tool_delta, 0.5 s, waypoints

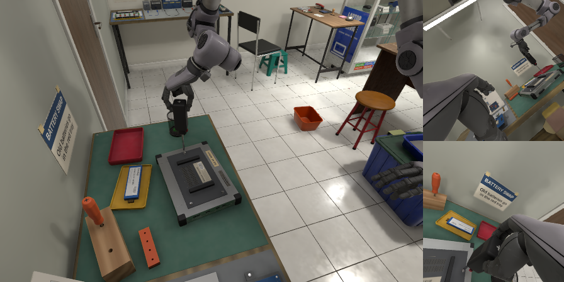R -106 430 656, -1 100 0, -100 -1 7, 35, tips 14 21 124, 23 71 125, 5 72 125, -12 43 56, -28 40 51. L 458 496 374, -68 73 -8, 73 68 9, 96, tips 15 12 123, 26 -105 124, 5 -106 125, -16 -106 122, -40 -102 103. Base. Camera 688, 0 66 75, 100 0 0

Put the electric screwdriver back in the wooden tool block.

R609522486500500477485t505542483i498479494m500480492r500500500l500500500 L500500500t500500500i500500500m500500500
